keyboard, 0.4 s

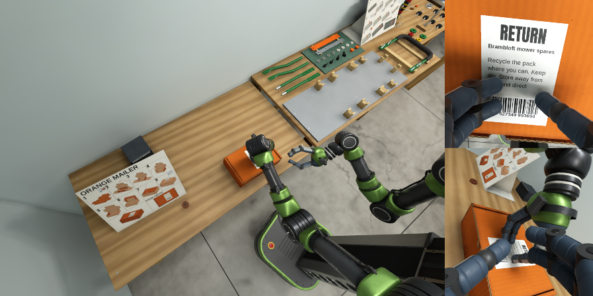R 360 855 340, -97 23 3, -13 -65 75, 15, tips 0 -17 145, 12 15 147, -12 16 147. L 235 961 383, 0 100 0, 83 0 55, 31, tips 0 25 146, 12 -24 147, -12 -23 146. Base. Camera 1885, 4 91 41, 100 -5 0

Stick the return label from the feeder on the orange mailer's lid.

L> d3 r8 s5 x1
